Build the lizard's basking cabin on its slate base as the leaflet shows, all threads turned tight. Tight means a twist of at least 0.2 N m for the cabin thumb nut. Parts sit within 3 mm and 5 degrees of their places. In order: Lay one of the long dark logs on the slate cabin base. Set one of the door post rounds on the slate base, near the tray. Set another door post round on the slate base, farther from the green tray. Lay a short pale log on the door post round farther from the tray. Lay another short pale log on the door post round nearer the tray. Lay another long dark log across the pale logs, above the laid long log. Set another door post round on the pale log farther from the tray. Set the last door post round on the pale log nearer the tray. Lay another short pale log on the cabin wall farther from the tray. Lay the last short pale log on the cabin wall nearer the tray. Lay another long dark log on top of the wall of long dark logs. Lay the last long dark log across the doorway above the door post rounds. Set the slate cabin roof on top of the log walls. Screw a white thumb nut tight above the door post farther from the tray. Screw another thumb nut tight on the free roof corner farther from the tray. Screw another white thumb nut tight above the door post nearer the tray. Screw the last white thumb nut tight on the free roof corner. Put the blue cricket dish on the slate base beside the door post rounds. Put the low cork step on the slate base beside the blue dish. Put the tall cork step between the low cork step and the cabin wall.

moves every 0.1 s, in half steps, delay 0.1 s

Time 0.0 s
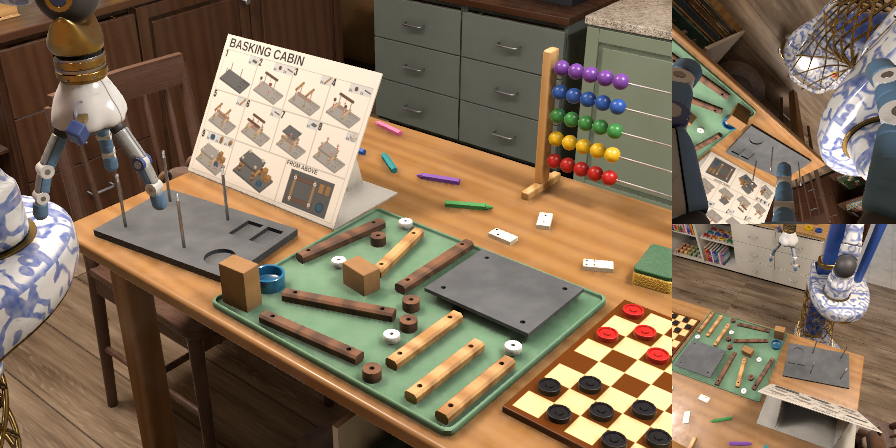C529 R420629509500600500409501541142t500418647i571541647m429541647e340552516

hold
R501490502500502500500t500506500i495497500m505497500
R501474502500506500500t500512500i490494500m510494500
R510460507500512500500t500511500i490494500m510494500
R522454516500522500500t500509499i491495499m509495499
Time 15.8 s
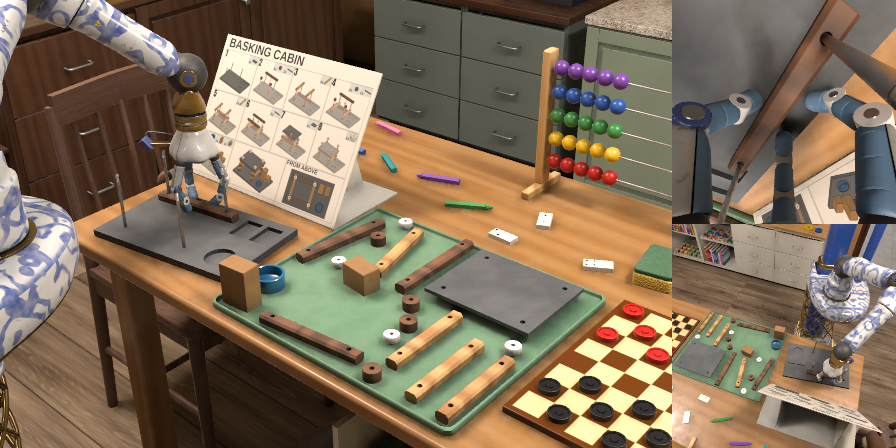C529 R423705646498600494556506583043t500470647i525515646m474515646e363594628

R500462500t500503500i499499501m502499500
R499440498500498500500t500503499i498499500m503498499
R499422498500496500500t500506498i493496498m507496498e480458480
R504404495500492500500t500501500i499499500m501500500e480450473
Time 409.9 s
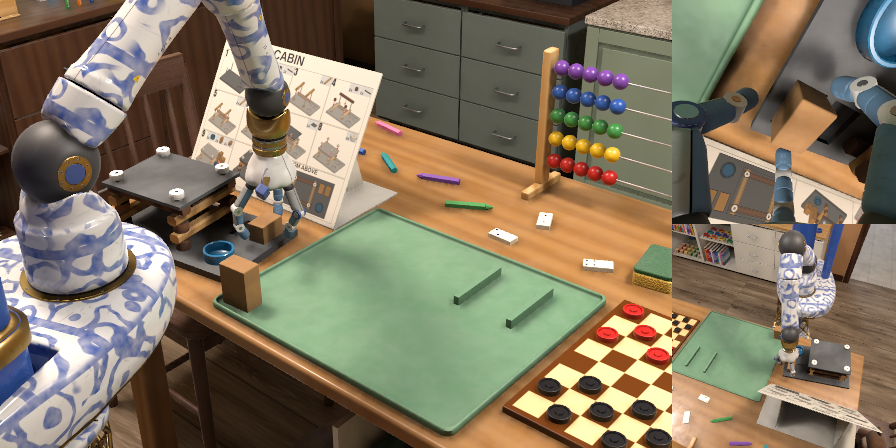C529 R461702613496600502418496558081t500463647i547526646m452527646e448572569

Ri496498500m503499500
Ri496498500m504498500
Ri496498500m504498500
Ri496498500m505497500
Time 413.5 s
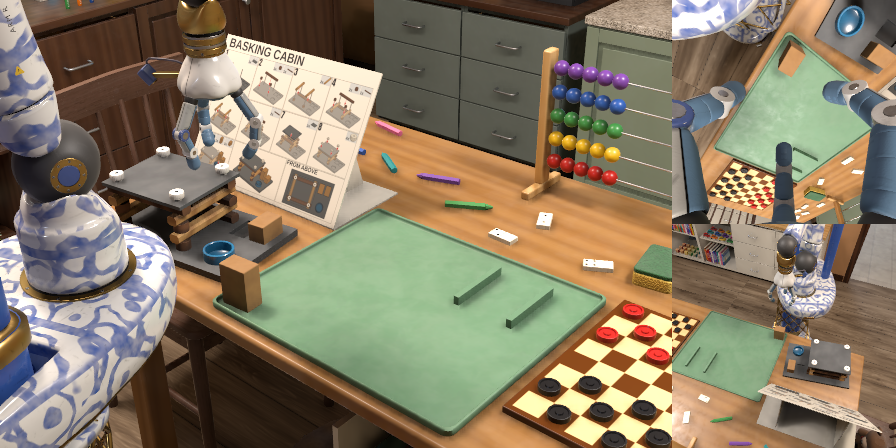C529 R449640561500600500561500579076t500454647i540523646m460523646e388544518

R500518500e497520502
R500530500e498532501
R500540500e502538499
R500550500e504542502
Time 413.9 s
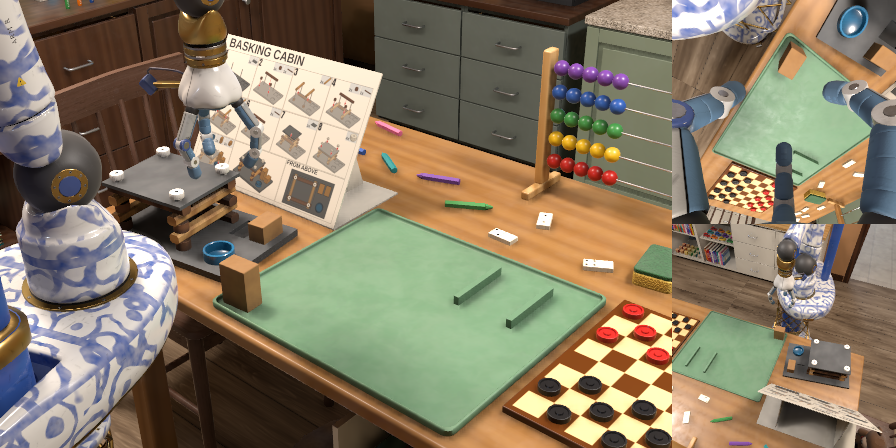C529 R449646561500600500561500579076t500454647i540523646m460523646e388549518

R500552500e504544502
R501548502e501544502
R500544500e500544500
R500544500e500544500
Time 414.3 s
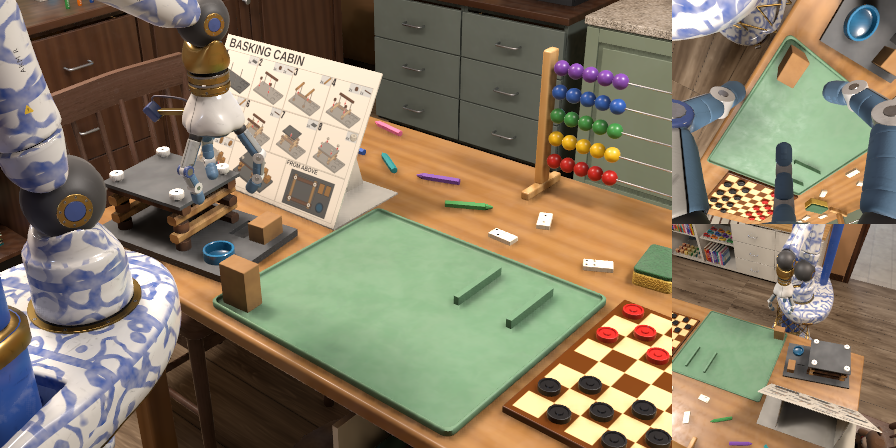C529 R449656561500600500561500579076t500454647i540523646m460523646e389556519

R500542500e500544500
R500542500e500544500
R500542500e499544498
R500544500e500544500
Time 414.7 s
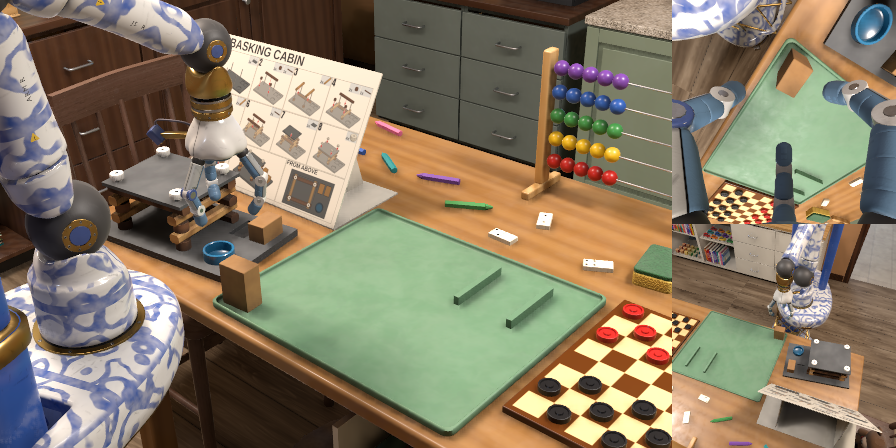C529 R449665561500600500561500579076t500454647i540523646m460523646e389565519

R500542500e500544500
R500542500e500542500
R502542499e500542500
R500542500e500544500
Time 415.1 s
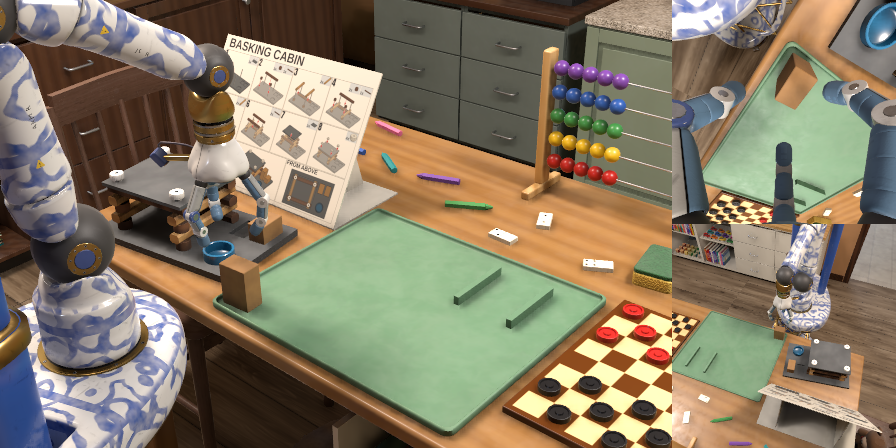C529 R449674561500600500561500579076t500454647i540523646m460523646e389574519

R500536500e496544498
R500524500e492540496
R500512500e496524498
hold
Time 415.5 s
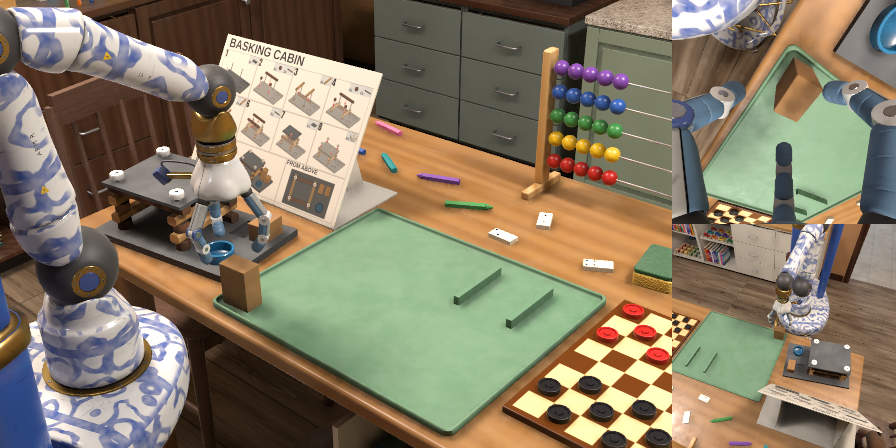C529 R449680561500600500561500579076t500454647i540523646m460523646e388583518

hold
hold
hold
R502520499
R502542499500502500500
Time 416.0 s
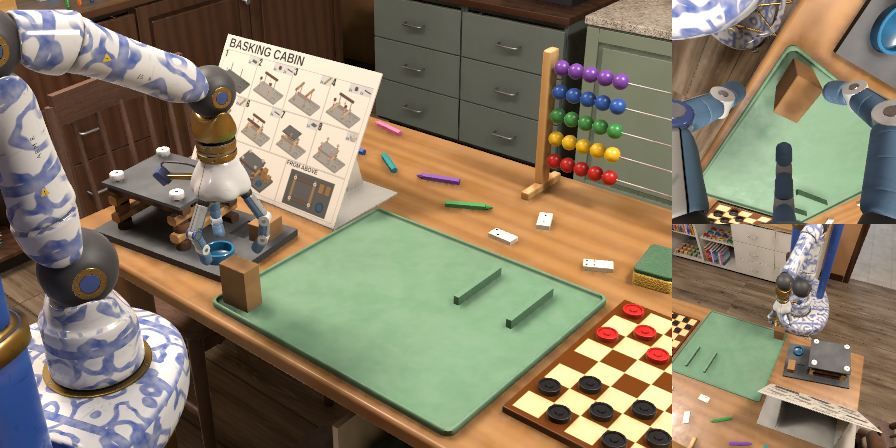C529 R449681561500600500561500579076t500454647i540523646m460523646e388584518

R503552500
R500548500
R500538500
R500526500
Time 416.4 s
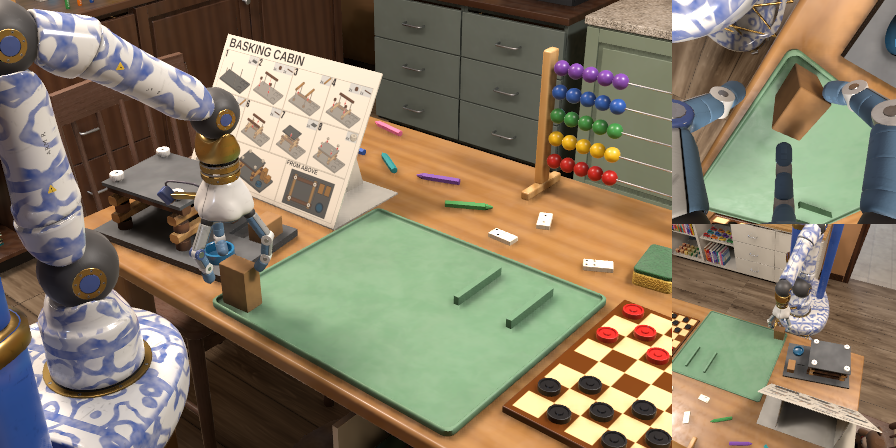C529 R449690561500600500562500578076t500454647i540523646m460523646e393583521

R500512500
hold
hold
R500500500t500503500i498499500m502499500
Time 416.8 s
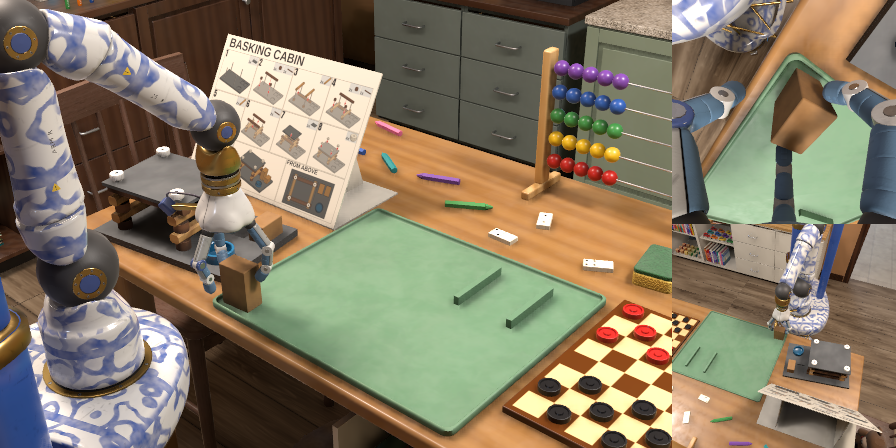C529 R449694561500600500562500578076t500454647i540523646m460523646e395583523

Rt500505500i496498500m504498500
Rt500505500
Rt500505500i496498500m504498500
Rt500505500i496498500m504498500
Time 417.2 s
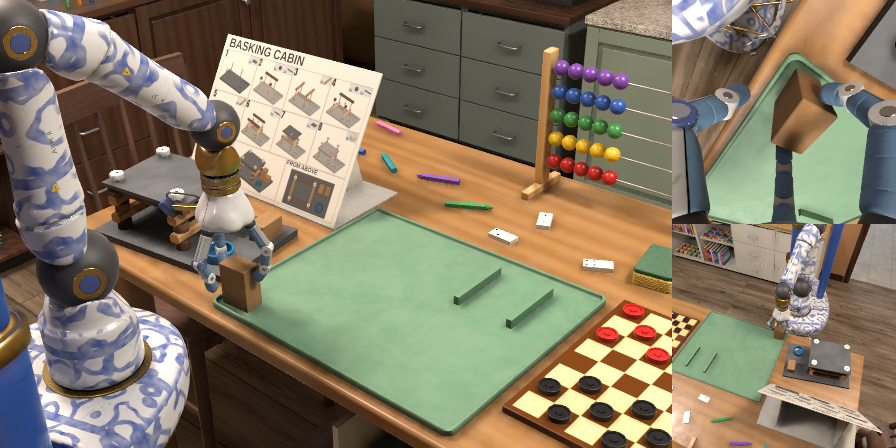C529 R449694561500600500562500578068t500459647i537521646m463521646e395583523

Rt500506500i496497500m504498500
Rt500506500i500500501m504498500
Rt500506500i501501500m499500500
Rt500506500i500501500m499501500
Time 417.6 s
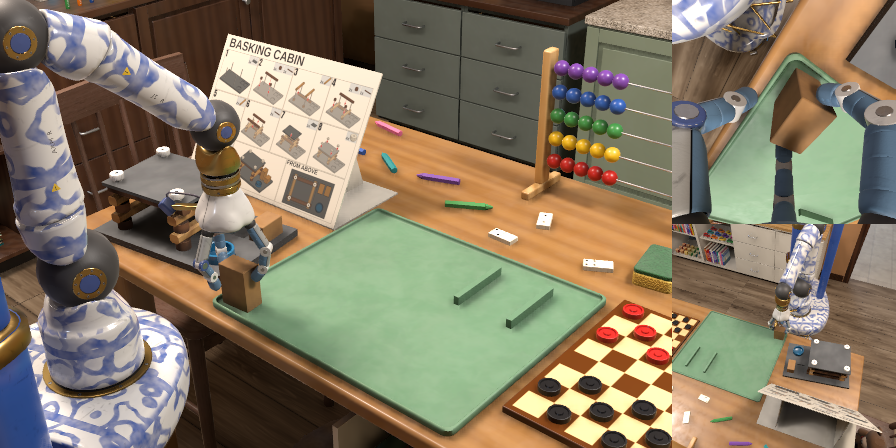C529 R449694561500600500562500578060t500466647i536520647m466520647e395583523

Rt500506500m499501500
Rt500506500
Rt500506500
Rt500506500
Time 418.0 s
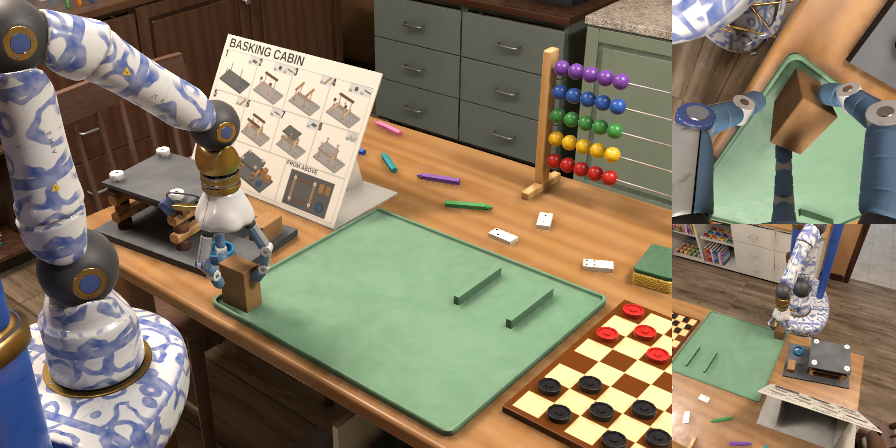C529 R449694561500600500562500578056t500474647i536521647m465520647e395583523

Rt500506500
Rt500506500
Rt500506500
Rt500506500
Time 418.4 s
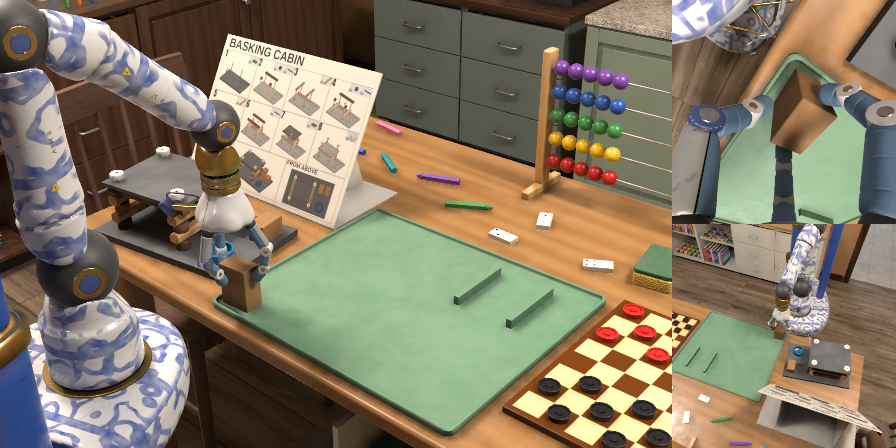C529 R449694561500600500562500578051t500481647i536521647m465520647e395583523

Rt500506500
Rt500506500
Rt500506500
Rt500506500
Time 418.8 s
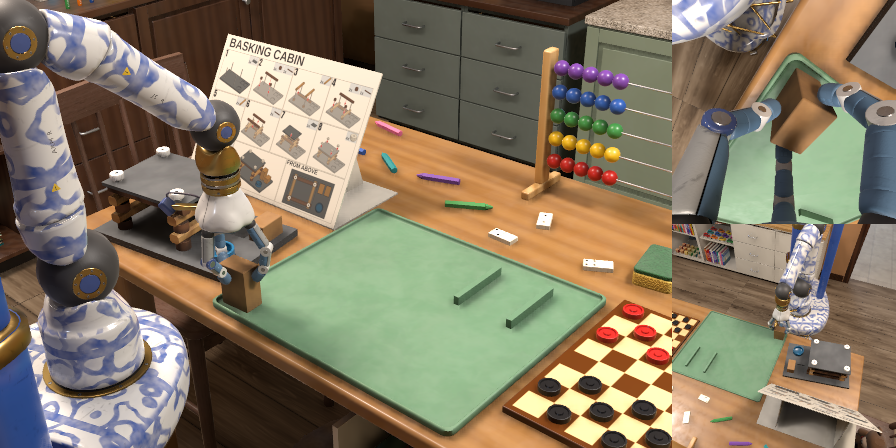C529 R449694561500600500562500578046t500490647i536521647m465520647e395583523

Rt500506500
Rt500502498i496498499m504498499
Rt500504496i491495498m508495498
Ri491494498m509495498
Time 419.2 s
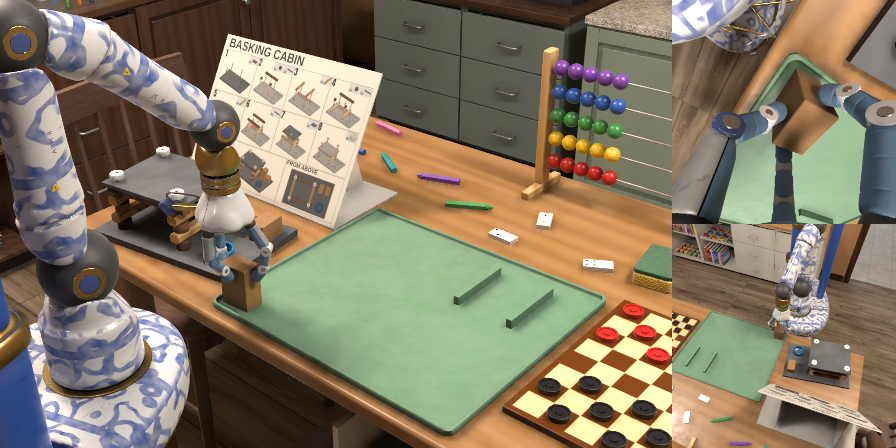C529 R449694561500600500562500578042t500494646i535520647m465520646e395583523

hold
Ri492496499
Ri492497499
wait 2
R500484500t500503499i492497498
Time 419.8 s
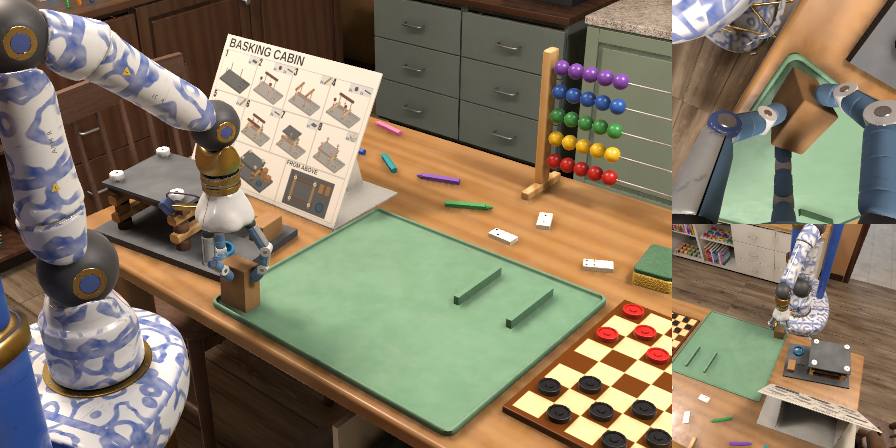C529 R449694561500600500562500578040t500494645i534519647m466518646e395583523

R501466502500498500500
R499446508500490500500
R501436522500478500500
R502440546502462499500
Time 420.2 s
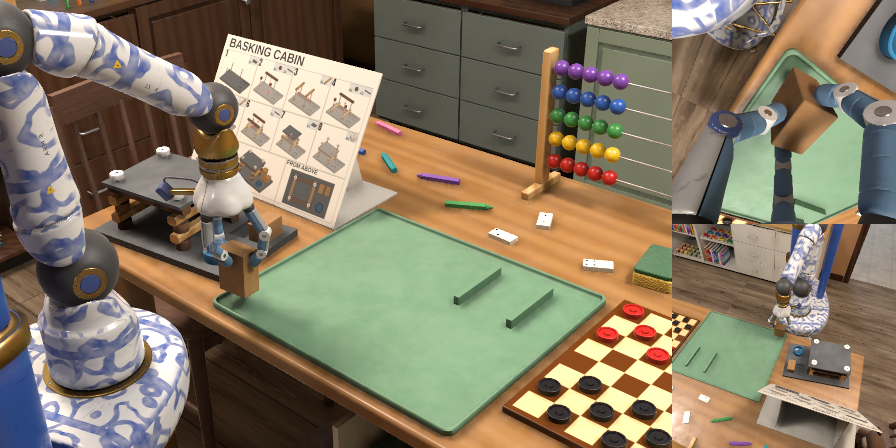C529 R449685562501600500558499581040t500494645i534519646m466518646e391584520

R506454568502448499500
R506472578502440499500
R506488578503440500500
R504496576503440500500
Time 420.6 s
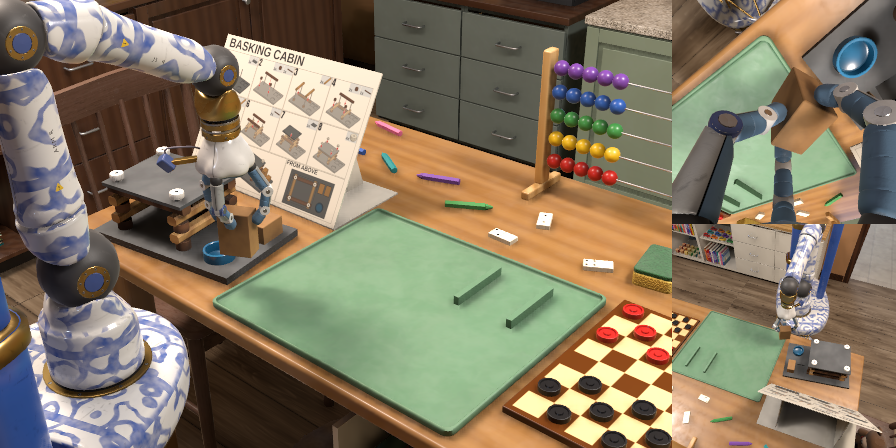C529 R450677576501600501524499597040t500494645i534519646m466518646e394583521

R503500575504438499500
R504500572504440499500
R505500571503440500500
R506502572503440500500
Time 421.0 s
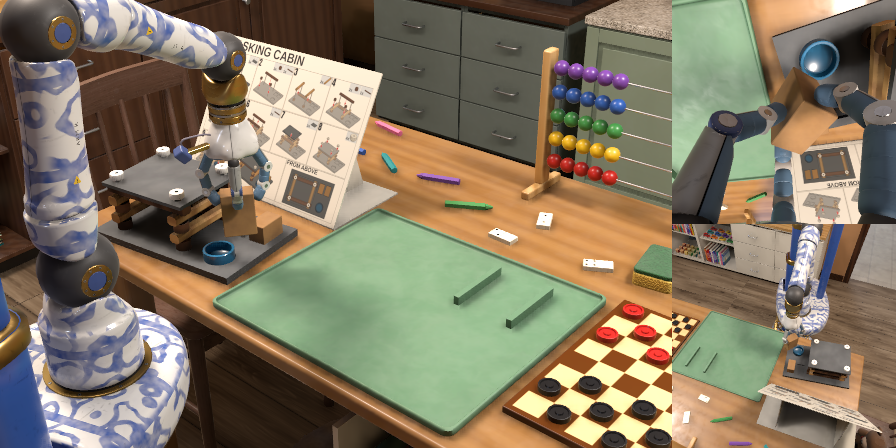C529 R450677592500600503480497598040t500494645i534519646m466518646e403583529

R506504575506440501500
R504506576504440502500
R504510579504442502500
R504522576503446500500
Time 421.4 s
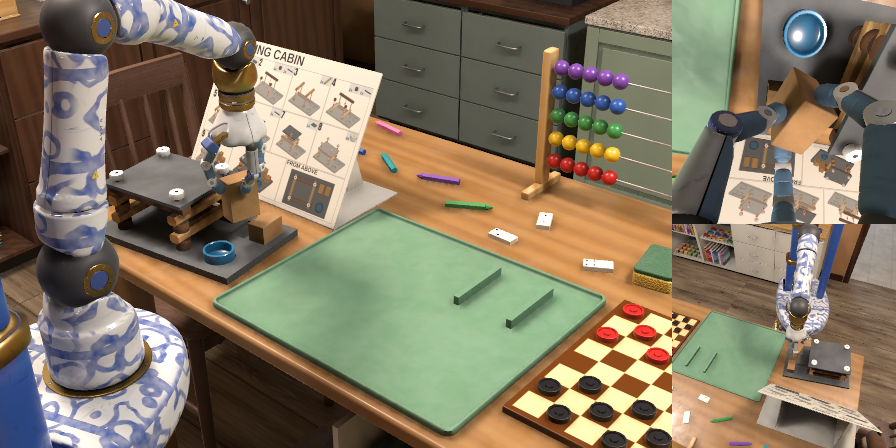C529 R451678610497600504436495576040t500494645i534519646m466518646e415586542

R504532566503454500500
R504538542503470500500
R500538517503484500500
R501524502
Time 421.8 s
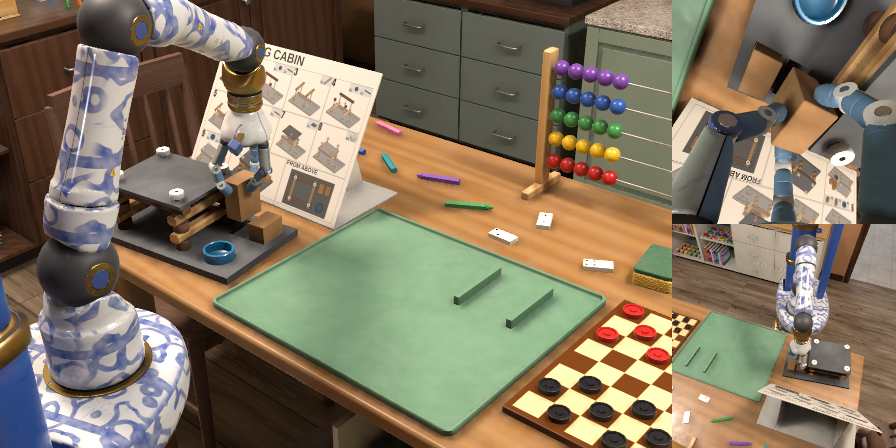C529 R452685620495600504420494559040t500494645i534519646m466518646e421589550

hold
hold
hold
hold
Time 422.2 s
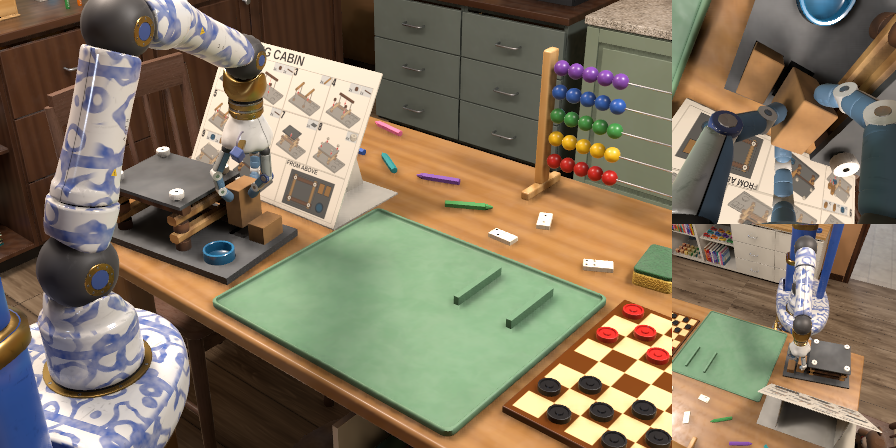C529 R452687620495600504419494558040t500494645i534519646m466518646e422590551

R500508500500498500500t500502499m507496498
R501516502
R501518502500496503500
R500516503
R501512502
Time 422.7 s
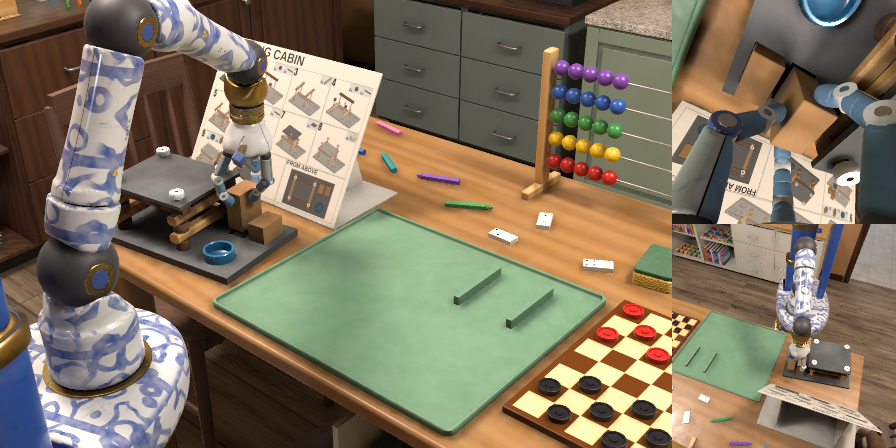C529 R452689620494600504418493557040t500494646i534519646m466517646e423590552

R500508500
R500506500
R500508500i493496498
R500508500
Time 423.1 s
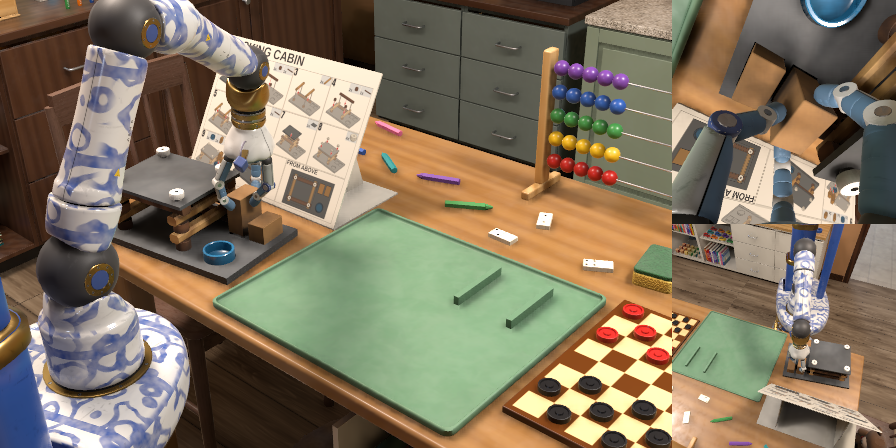C529 R452692620494600504418493556040t500494646i534519646m466517646e424591553

R500508500
R500508500
R500506500
hold
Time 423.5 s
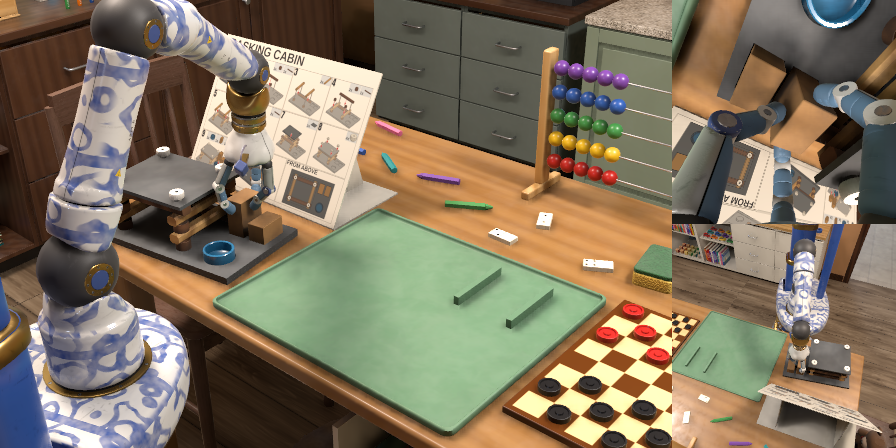C529 R452693620494600504418493556039t500493646i534518646m466517646e424591554

hold
Rt500502499i494497499m505498499
Rt500501500i498499500m502499500
Rt500499500i501500500m499500500
Rt500499500i501501500m499501500
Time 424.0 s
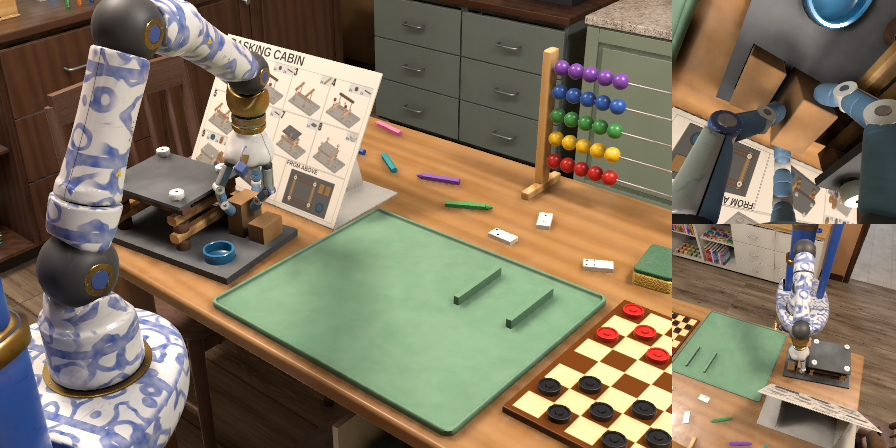C529 R452694620494600504418493556041t500493646i535518646m466518646e424591554

Rt500498500i501501500m498501500
Rt500497500i502501500m498501500
Rt500492500i504503500m495503500
Rt500481500i509506500m491507500
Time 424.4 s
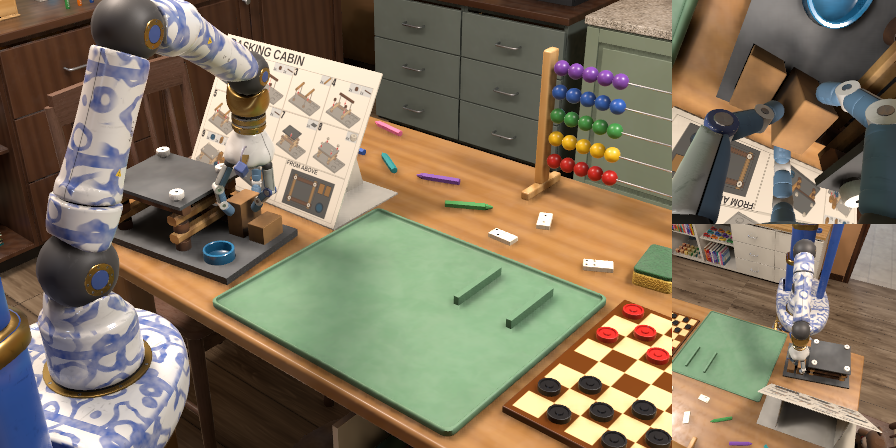C529 R452694620494600504418493556045t500490646i537519646m464519646e424591554

Rt500476501i512508500m488509501
Rt500475501i508506500m492507501
Ri503503500m497503500
R500500500i499500500m501500500
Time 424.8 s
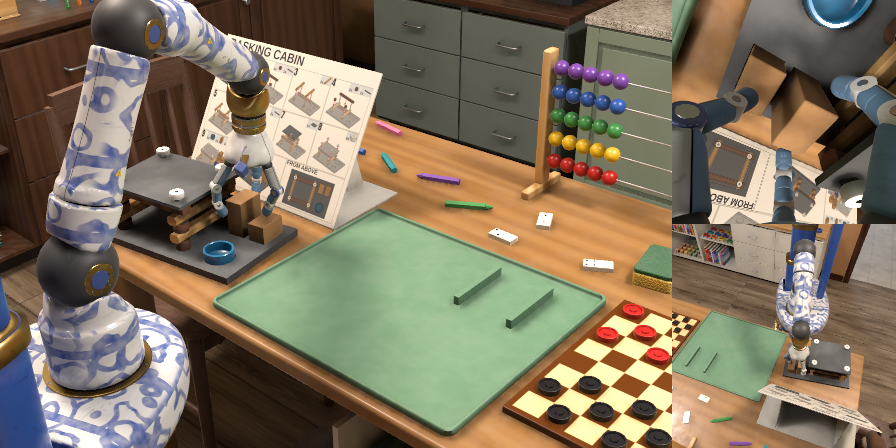C529 R452694620494600504418493556083t500461647i547527647m453527647e424591554

Ri497499500m503498500
Ri496498500m503498500
Ri496498500m504498500
Ri496498500m504498500
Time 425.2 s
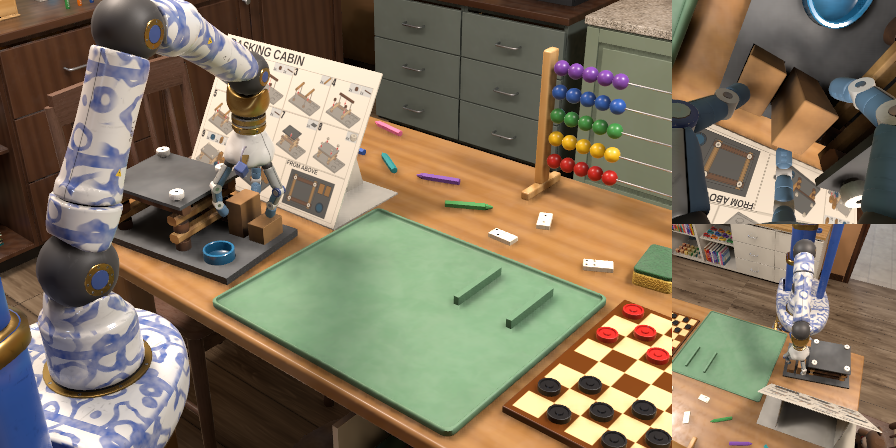C529 R452694620494600504418493556080t500458647i544526647m455526647e424591554

Ri496498500m504498500
Ri496498500m504497500
Ri496497500m504497500
Ri496498500m504497500
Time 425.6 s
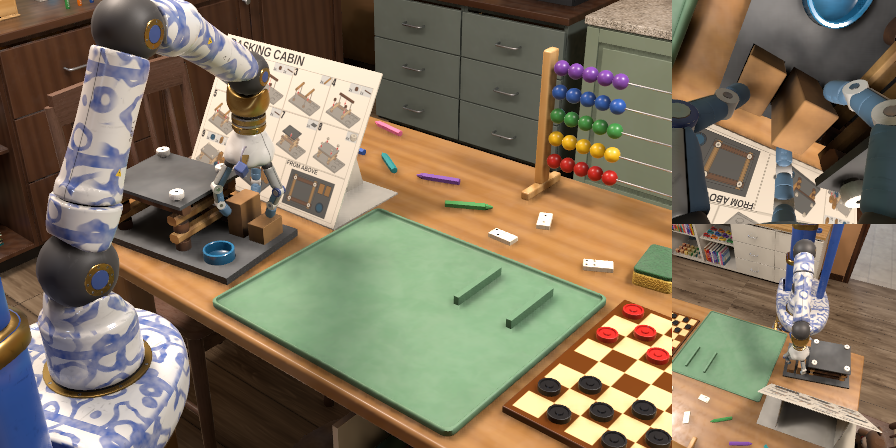C529 R452694620494600504418493556074t500458647i540523647m460523647e424591554

Ri497498500
Rm502499500
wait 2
R500486500
R500470500
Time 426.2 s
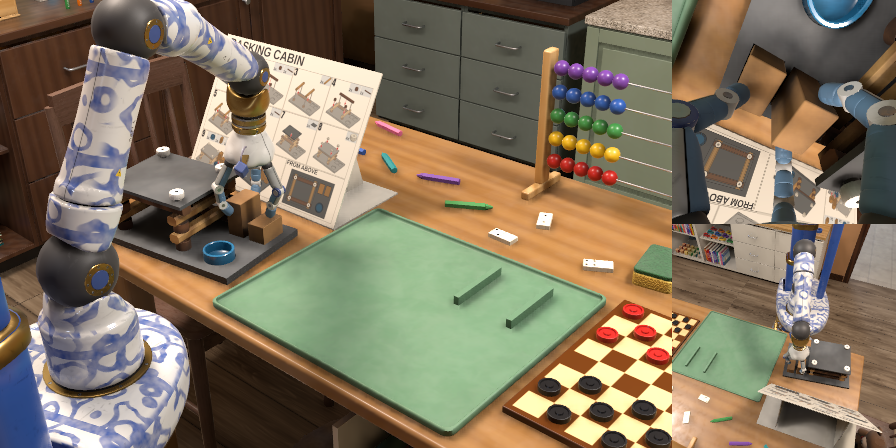C529 R452694620494600504418493556069t500458647i537521647m463521647e424591554

R500450500
R499436498
R492422486
R486414471
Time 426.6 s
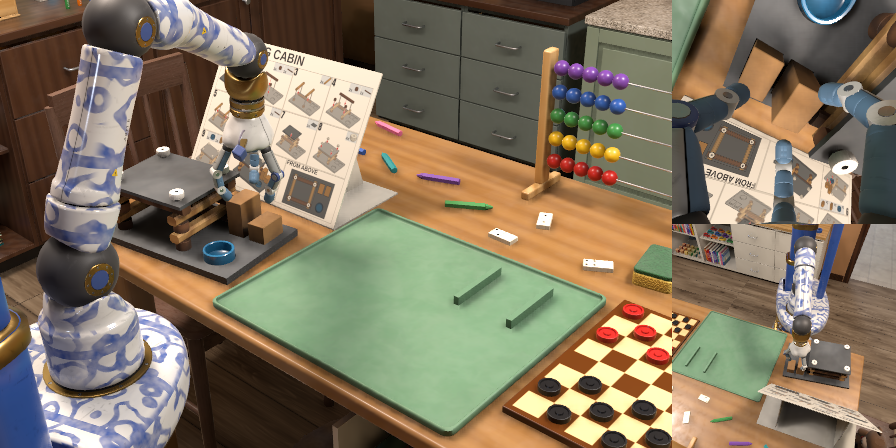C529 R452684620494600504418493556068t500458647i537521647m463521647e422590551

R479414458
R474420452
R474432455
R476442458
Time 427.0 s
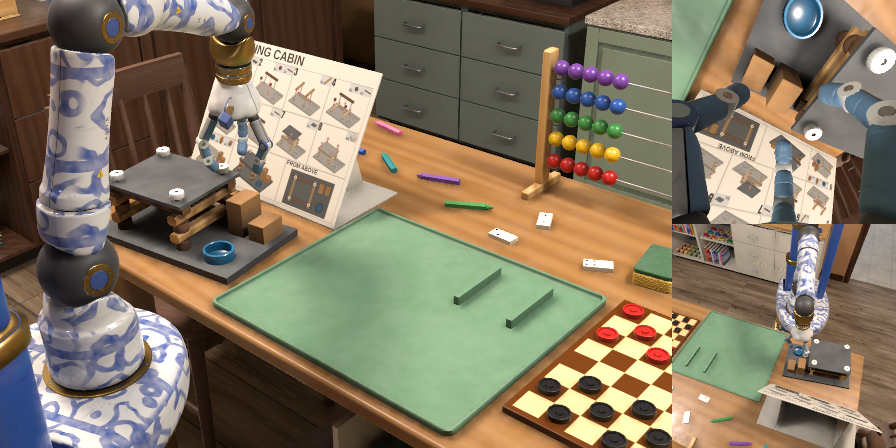C529 R448667612494600505418493556068t500458647i537521647m463521647e413585540

R483458468
R489470476
R495484486
hold
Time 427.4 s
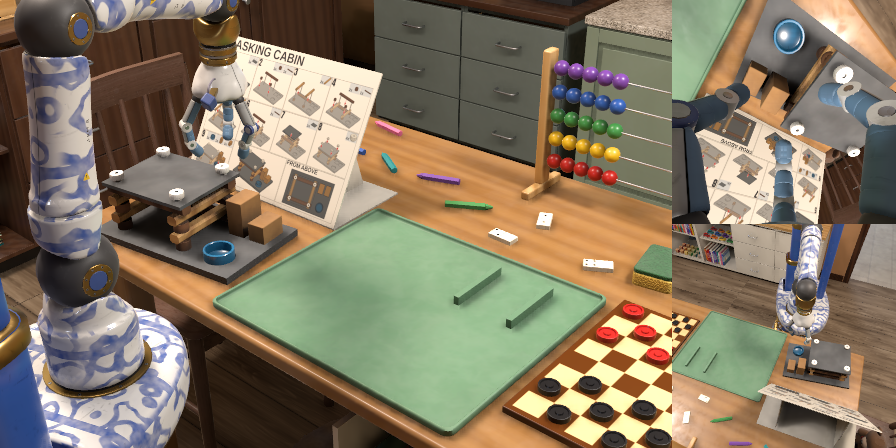C529 R444657605494600505418493556068t500458647i537521647m463521647e406583533

hold
hold
hold
hold
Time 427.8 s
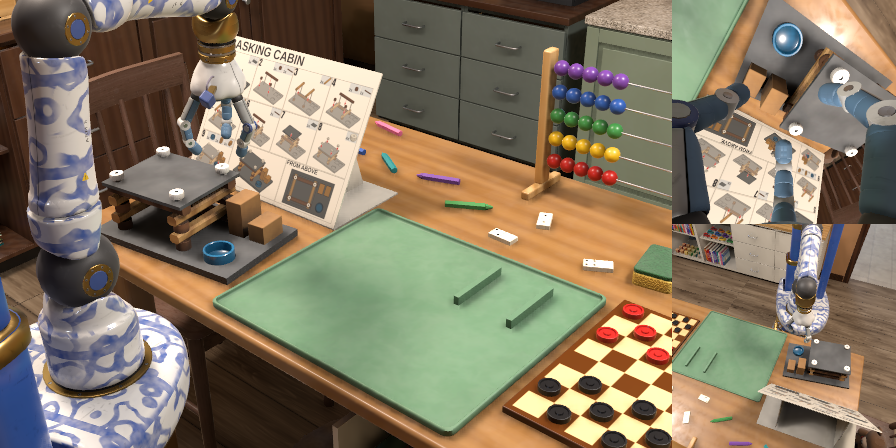C529 R444656605494600504418493556068t500458647i537521647m463521647e406583533

hold
hold
hold
hold
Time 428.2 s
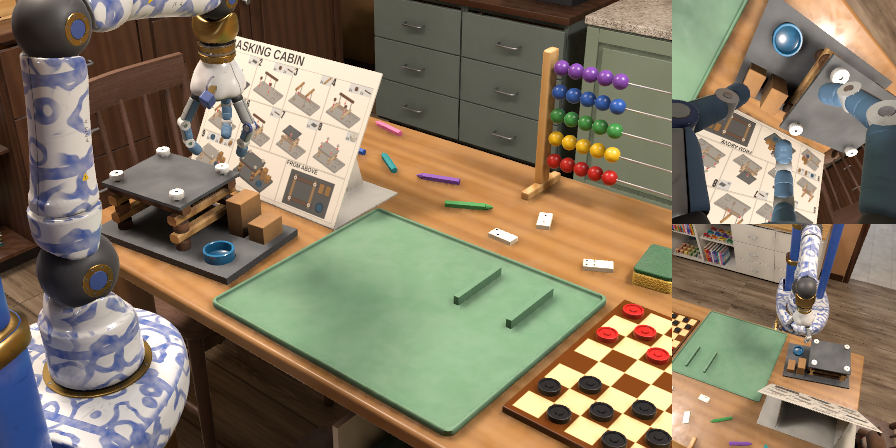C529 R444656605494600504418493556068t500458647i537521647m463521647e406583533

hold
hold
hold
hold
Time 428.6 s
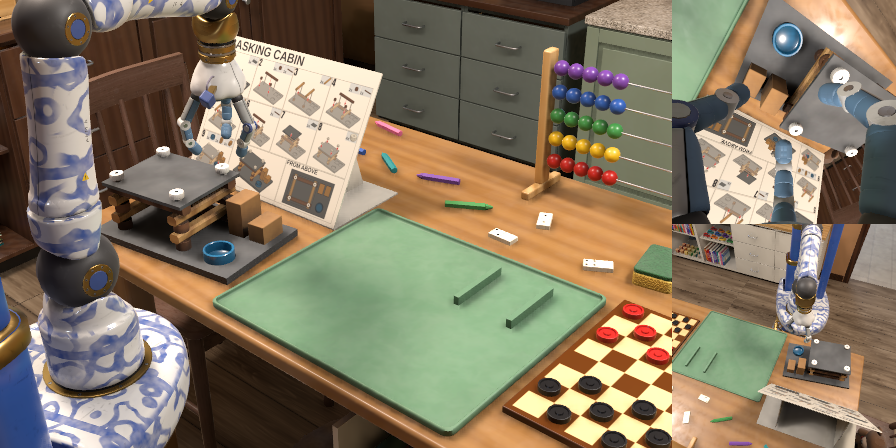C529 R444656605494600504418493556068t500458647i537521647m463521647e406583533

done
